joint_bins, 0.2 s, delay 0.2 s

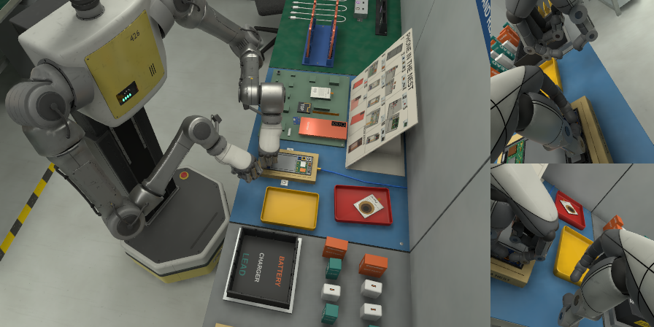R joints 20 12 -68 121 -17 -98 63, 441 42 874, 11 2 -99, 98 15 11, 9, tips 17 33 122, 18 69 123, 7 47 80, -11 43 71. L joints 11 43 -39 130 44 -67 -5, 449 146 830, 0 0 -100, -45 89 0, 0, tips 18 -42 123, 19 -60 124, 7 -47 72, -11 -45 64. Torso joints 778. Base. Camera 821 -463 1860, -34 45 -82, 84 53 -6

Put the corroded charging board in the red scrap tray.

128 128 128 128 128 128 128 22 128 128 128 128 128 128 128 128 128 128 128 128 129 129 129 130 130 126 130 0 128 128 128 128 128 128 128 128 127 128 128 128 128 128 128 128
